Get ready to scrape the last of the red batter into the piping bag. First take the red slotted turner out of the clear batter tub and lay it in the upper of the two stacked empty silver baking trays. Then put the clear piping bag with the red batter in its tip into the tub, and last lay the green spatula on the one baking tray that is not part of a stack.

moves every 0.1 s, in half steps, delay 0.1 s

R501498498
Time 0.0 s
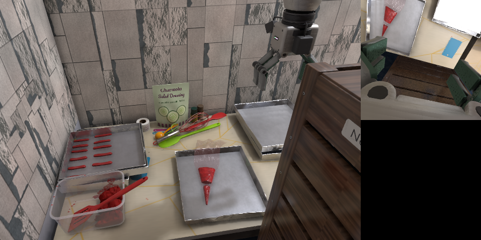C534 R565571394500600500599500516112

R485502494500492500500
R459510484499480497493
R430520475498466495500
R409528468498456495495
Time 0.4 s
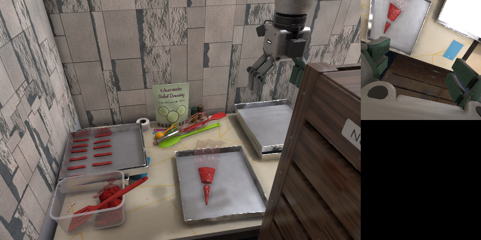C534 R559573392501600500596499526105

R398530464498450495500
R394532462498448495496
R394532462498448495500
R393532462496448494495
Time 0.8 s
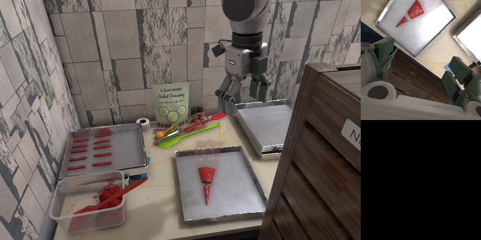C534 R536580384507600500580495560096

R393532462495450496500
R394534462495450496496
R394534464495448496500
R392532464495448496495
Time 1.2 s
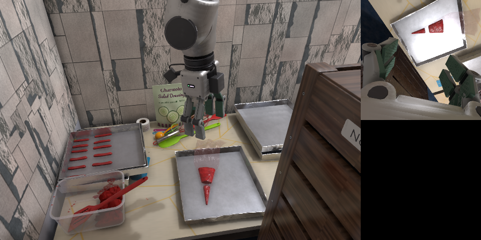C534 R513588376512599500551493586086

R393532462493450495500
R394532462494450493496
R396532465494448493500
R396532465493450495500
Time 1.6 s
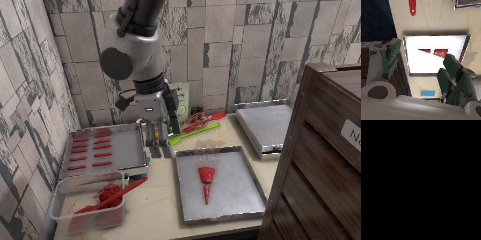C534 R489596368518598502514496599077

R409528468494458498500
R430520475496466499500
R458510486496480499500
R485502494498492499497
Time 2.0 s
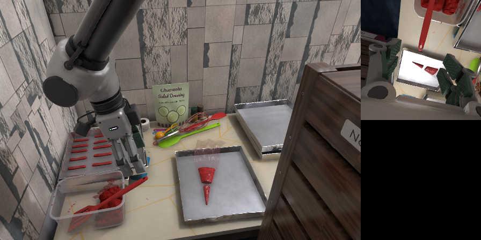C534 R471602361521598504484500599077

R500498500499500502497
hold
hold
hold
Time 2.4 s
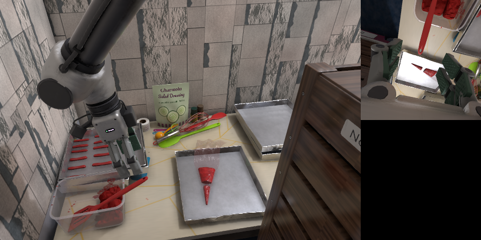C534 R470602361521598503483500598074

R500496500
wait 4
R503496499
R503494497
hold
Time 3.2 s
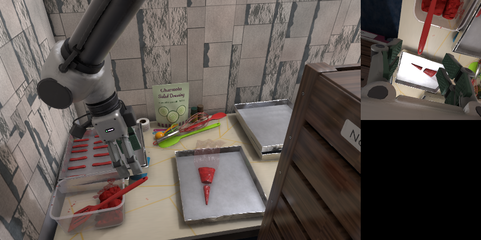C534 R470602361521598503483500599074

hold
R500500500502498501484
R502524501
R502552501500500500468
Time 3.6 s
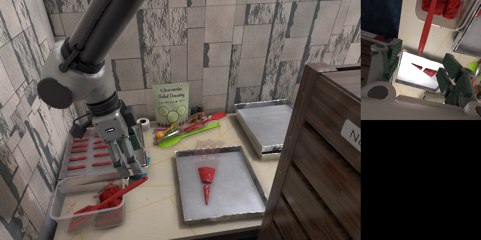C534 R470602361520598504482500598074

R502572501
R503574499
R503562499
R501544498
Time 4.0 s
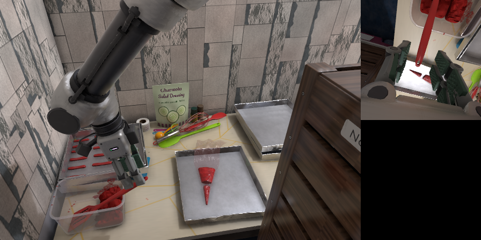C534 R471616361521598504482500598041

R500522500
hold
hold
R501496498500500500460
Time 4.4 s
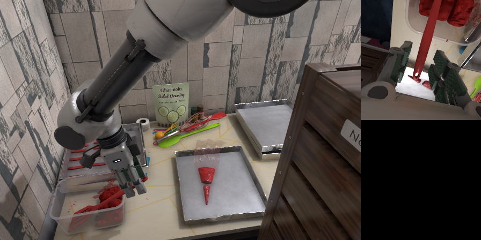C534 R471623361521598504482500598042

R501496498500500500460
R503496499500500500460
hold
R503496499500500500470
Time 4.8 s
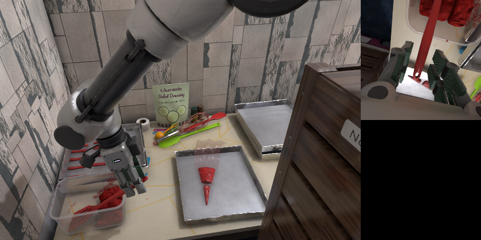C534 R470623361521598504482500598039

hold
R500492500
R500474500501500503500
R503452499
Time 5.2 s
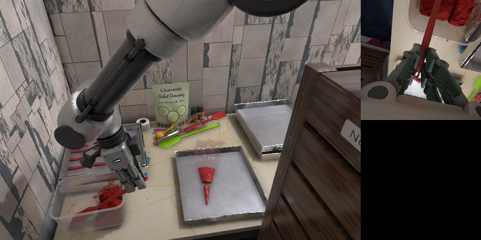C534 R471622361521598504482500598011

R504432500500500506500
R508422501497500512500
R514414501497500518500
R519414501496500522500
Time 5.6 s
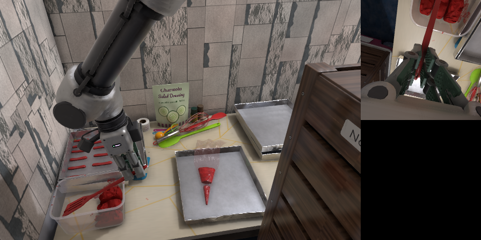C534 R471612362517598503482500598010

R519426501496500520500
R514444501497500514500
R508468501
R504488501499500502500
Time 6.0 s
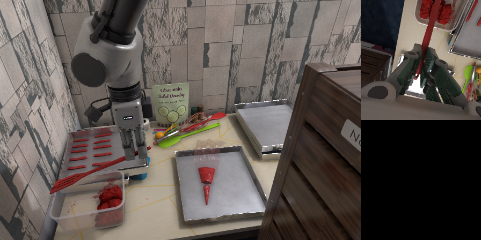C534 R475595362501600500482500598010

hold
R501496498
hold
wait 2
R499496497
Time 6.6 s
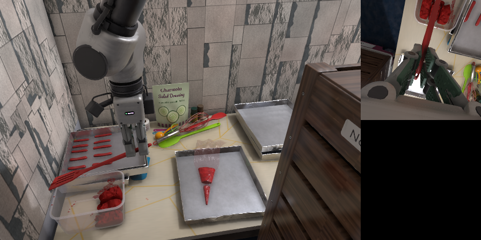C534 R475594362500600500482500598010

hold
hold
hold
R529500514501506503500
R559504530500512504500
